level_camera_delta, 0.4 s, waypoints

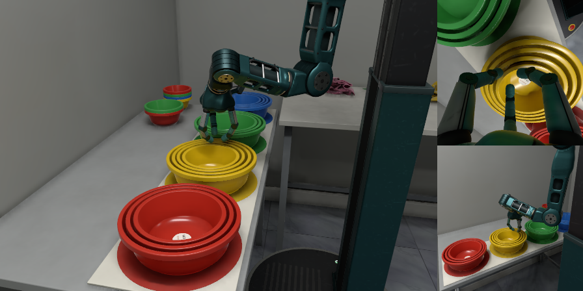R -10 383 938, -3 99 13, 24 14 -96, 29, tips 0 -24 152, 20 11 152, -20 11 152. Base. Camera 495, 0 40 91, 100 1 0

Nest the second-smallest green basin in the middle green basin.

R433499651498498500499t500500500i500500499m500500500 B500500500
